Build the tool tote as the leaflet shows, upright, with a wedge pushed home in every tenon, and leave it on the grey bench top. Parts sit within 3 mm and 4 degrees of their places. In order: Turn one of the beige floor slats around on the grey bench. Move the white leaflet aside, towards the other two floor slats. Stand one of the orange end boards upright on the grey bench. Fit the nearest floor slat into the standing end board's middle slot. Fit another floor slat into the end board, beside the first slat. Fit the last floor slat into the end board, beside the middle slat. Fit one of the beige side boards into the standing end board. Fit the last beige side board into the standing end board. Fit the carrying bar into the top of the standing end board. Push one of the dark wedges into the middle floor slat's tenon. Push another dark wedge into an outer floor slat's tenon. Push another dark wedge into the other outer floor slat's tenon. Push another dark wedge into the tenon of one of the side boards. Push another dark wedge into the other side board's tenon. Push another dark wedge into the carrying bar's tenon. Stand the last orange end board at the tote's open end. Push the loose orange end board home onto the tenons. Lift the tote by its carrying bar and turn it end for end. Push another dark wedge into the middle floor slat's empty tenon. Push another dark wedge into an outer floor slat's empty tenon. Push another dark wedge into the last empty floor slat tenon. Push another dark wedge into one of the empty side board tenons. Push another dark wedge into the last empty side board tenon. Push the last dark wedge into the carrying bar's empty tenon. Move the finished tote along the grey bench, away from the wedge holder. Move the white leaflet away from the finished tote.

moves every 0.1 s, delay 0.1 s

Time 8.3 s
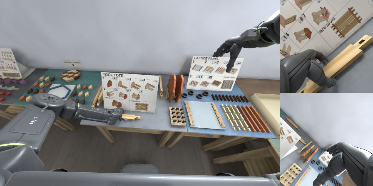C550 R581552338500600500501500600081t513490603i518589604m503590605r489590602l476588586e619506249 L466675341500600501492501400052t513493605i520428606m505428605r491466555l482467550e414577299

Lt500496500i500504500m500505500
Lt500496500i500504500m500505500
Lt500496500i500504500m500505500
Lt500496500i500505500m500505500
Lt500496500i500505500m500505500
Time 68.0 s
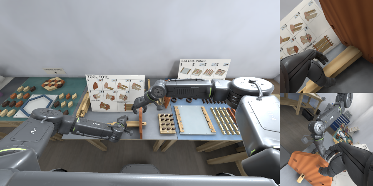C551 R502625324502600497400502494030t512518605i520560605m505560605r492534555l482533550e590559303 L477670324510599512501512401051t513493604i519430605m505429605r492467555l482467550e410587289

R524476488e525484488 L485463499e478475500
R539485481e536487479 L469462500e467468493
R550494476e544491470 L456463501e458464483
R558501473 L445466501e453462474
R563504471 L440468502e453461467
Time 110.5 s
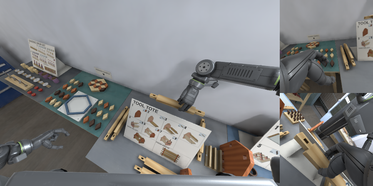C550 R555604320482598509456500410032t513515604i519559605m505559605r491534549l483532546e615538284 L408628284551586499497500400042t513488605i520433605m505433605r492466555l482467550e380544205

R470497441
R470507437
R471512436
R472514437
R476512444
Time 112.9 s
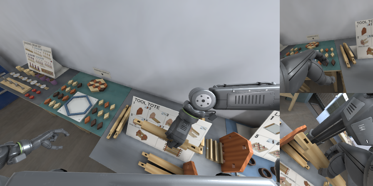C551 R535606282481598509456500410032t513515604i519559605m504559605r491534549l483532546e618539282 L408628284551586499497500400042t513488605i520433605m505433605r492466555l482467550e381544204

B473551461
B470555458
B469558456
B469560455
B469560454
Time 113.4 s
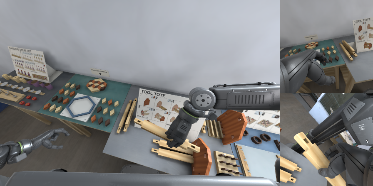C550 R535605282481598509456500410032t513515604i519559605m505559605r491534549l483532546e618539281 L408628285551586499497500400042t513488605i520433605m505433605r492466555l482467550e380544206

B469559456
B470556458
B473551461
B476545465
B479538471
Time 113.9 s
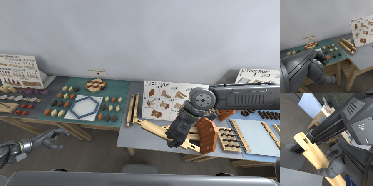C550 R536605282482598509456500410032t513515604i519559605m505559605r491534549l483532546e621539284 L409628285552586499497500400042t513488605i520433605m505433605r492466555l482467550e384544206

B483530477
B488522483
B493513490
hold
hold
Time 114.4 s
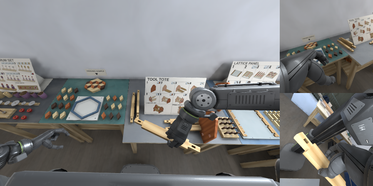C550 R536605282482598509456500410032t513515604i519559605m505559605r491534549l483532546e620539281 L409628285552586499497500400042t513488605i520433605m505433605r492466555l482467550e382544206

B500500500
R501500500500501500500
R500501500500504500500
R503504503499509500500e507508490
R509507509498517500500e513513481
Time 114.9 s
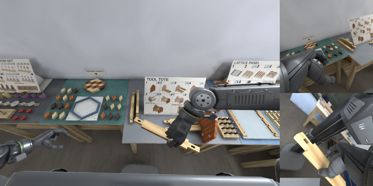C550 R536606283482598509453500412032t513515604i519559605m505559605r491534549l483532546e619540279 L408628285552586499497500400042t513488605i520433605m505433605r492466555l482467550e381544206

R514510517496528499500e518517473
R516512525494541500500e520520466
R514512530493551500500
R510509532494554501500
R505505531495553502500
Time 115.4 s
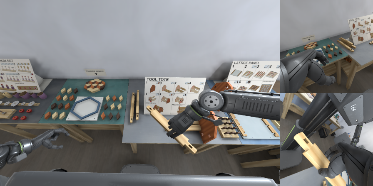C550 R540610291487599510418495443032t513515604i519559605m504559605r491534549l483532546e624546270 L408628285551586499497500400042t513488605i520433605m505433605r492466555l482467550e380544206

R500502529496549503500
R496500526497545503500
R494498523498540503500
R493497521499536503500
R492496519499532504500
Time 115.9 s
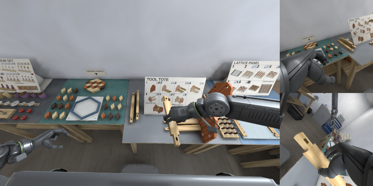C550 R540612303492599511401491505032t513515604i519559605m504559605r491534549l483532546e627547263 L408628285551586499497500400042t513488605i520433605m505433605r492466555l482467550e380544206

R491496517500529504500
R491495517500528503500e495501511
R489494517500528503500e494500515
R488493519500529503500e491500520
R486492521501530504500e488500525
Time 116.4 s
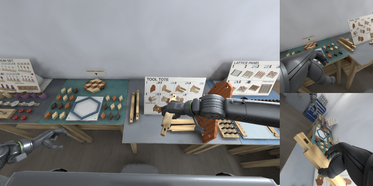C550 R537610311493599512411488545032t513515604i519559605m504559605r491534549l483532546e626548266 L408628285551586499497500400042t513488605i520433605m505433605r492466555l482467550e380544206

R484491523501532504500e485500531
R481489524501533504500e477497540
R478486526502534504500e471493547
R475483527503534505500e464486551
R474480527503532505500e456482551
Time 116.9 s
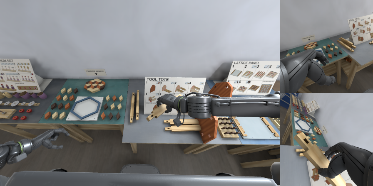C550 R530607320495599514440485579032t513515604i519559605m504559605r491534549l483532546e619547279 L408628285551586499497500400042t513488605i520433605m505433605r492466555l482467550e380544206

R474479525503529504500e455479547
R476479521503525503500e457479540
R480481516503520502500e462479531
R484484512502515502500e467482523
R489488508502510501500e477486515
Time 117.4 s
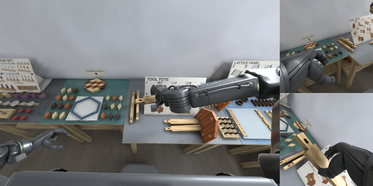C550 R520599330496598519475480595032t513515604i519559605m504559605r491534549l483532546e601538298 L408628284551586498497500400042t513488605i520433605m505433605r492466555l482467550e381544205

R494492504501506501500e484491509
R498496501501503500500
hold
hold
R501499499
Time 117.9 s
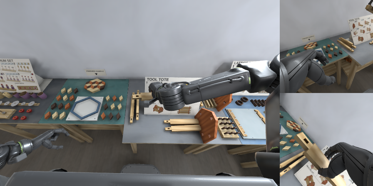C550 R518597332496598521481479596032t513515604i519559605m504559605r491534549l483532546e597536301 L408628284551586499497500400042t513488605i520433605m505433605r492466555l482467550e380544205

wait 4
R502499499
hold
hold
hold
R511499504499501499500
R523500511499502498500
R538503517498503497500
R548509518497504496500
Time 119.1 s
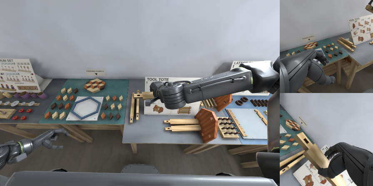C550 R521597333497598520481480596032t513515604i519559605m504559605r491534549l483532546e599536299 L409628284552586499497500400042t513488605i520433605m505433605r492466555l482467550e381544205

R547524506496504495500e527507479
R541540491496504495500e518517485
R532551478496505494500e512524492
R526556471496505494500e507529496
R523558468496505494500e505531497
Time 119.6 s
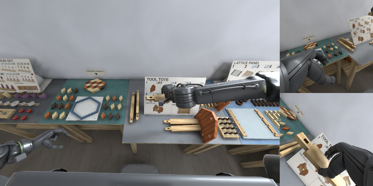C550 R537608335504599515485486598032t513515604i519559605m504559605r491534549l483532546e608540292 L408628284551586499497500400042t513488605i520433605m505433605r492466555l482467550e380544205

R523558467496505495500e503531497
R523558467496505495500
R523558466496504495500
R522559466496504495500
R522559466496504495500e503546484
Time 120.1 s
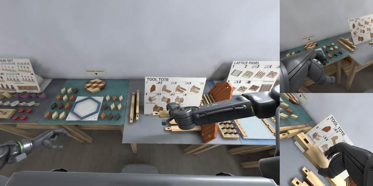C550 R547632322513599509491492599032t513515605i519559605m504559605r491534549l483532546e610554290 L408628285551586499497500400042t513488605i520433605m505433605r492466555l482467550e380544205

R522559467496505495500e505549478
R522558468496505495500e506548474
R521554472496504495500e503541476
R518550477497503496500e501536477
R515544485
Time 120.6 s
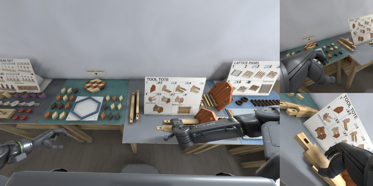C550 R556658309521598502498499600032t513515605i519559605m504559605r491534549l483532546e611575281 L408628285551586499497500400042t513488605i520433605m505433605r492466555l482467550e380544206

R511537491
R507524496
hold
hold
hold
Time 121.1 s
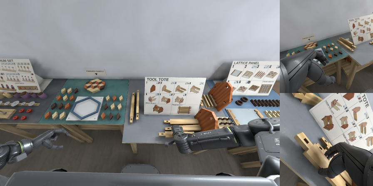C550 R560670306522598500499500600032t513515605i519559605m504559605r491534549l483532546e611580278 L408628285551586499497500400042t513488605i520433605m505433605r492466555l482467550e380544206

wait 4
R500500500
hold
hold
R500499499
hold
hold
R502500500499499498500
R503501501498499496500
hold
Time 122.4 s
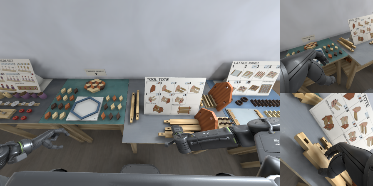C550 R560670306522597500499500600032t513515605i519559605m504559605r491534549l483532546e610580278 L408628285551586499497500400042t513488605i520433605m505433605r492466555l482467550e380544206

R501500500499499498500
hold
hold
hold
R505500499500500499500
R508501499501499498500
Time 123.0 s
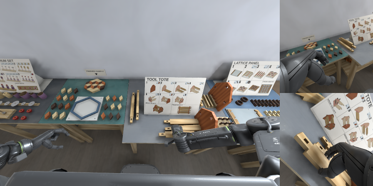C550 R560670307525597499497502600032t513515605i519559605m504559605r491534549l483532546e610580279 L408628285551586499497500400042t513488605i520433605m505433605r492466555l482467550e380544206

R510501499
R510500499
R510499499
R509499499
hold
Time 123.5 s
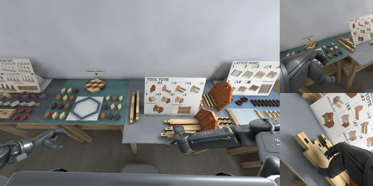C550 R564671307527596500497501600032t513514605i519559605m504559605r491534549l483532546e611580278 L408628285551586499497500400042t513488605i520433605m505433605r492466555l482467550e380544206

hold
hold
hold
R506500499
R512499499
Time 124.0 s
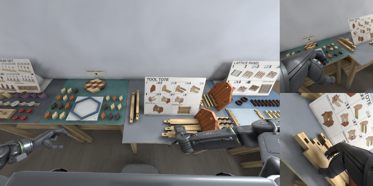C550 R565671307527596500496501600032t513514605i519559605m504559605r491534549l483532546e612579277 L408628285551586499497500400042t513488605i520433605m505433605r492466555l482467550e380544206

R517499499e511495488
R519499499499500501500e512495485
R519500499
R518499499
R513499499
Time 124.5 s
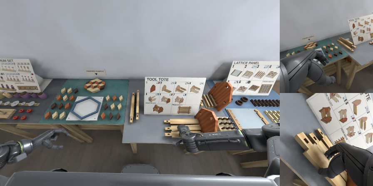C550 R571670307526597499496502600032t513514605i519559605m504559605r491534549l483532546e616577273 L408628285551586499497500400042t513488605i520433605m505433605r492466555l482467550e380544206

hold
hold
hold
R501500499
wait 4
R501500499
hold
hold
Rt501518496i499491498m500491497l500499500
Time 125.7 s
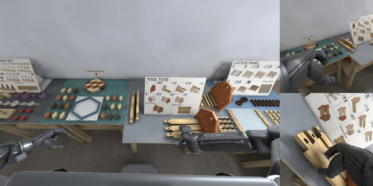C550 R574670307526597499496502600032t513514605i519559605m505559605r491534549l483532546e618576271 L408628285551586499497500400042t513488605i520433605m505433605r492466555l482467550e380544206

Rt500499500i500499500m500499500l500500501
Ri500501500m500501500l500501500
Rt500499500i500502500m500502500l500501500
Rt500499500i500503500m500503500
R501500500t500499500i500503500m500503500
Rt500498500i500507500m500506500r500500502l500500501
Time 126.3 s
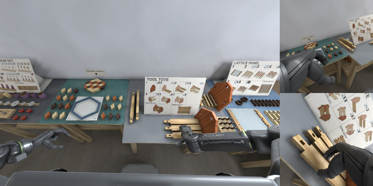C550 R574670307526597499496502600038t513511605i519561605m505562605r491534549l482533546e618576271 L408628285551586499497500400042t513488605i520433605m505433605r492466555l482467550e380544206

Rt500499500i501507500r500500503l501500503
Rt499500500i501507500r500499503
Rt499501500r500500502l501500503
Rm501500500r500500502
Rt500501500l500500501
Rt500501500r500500502l500500501
Ri501502500
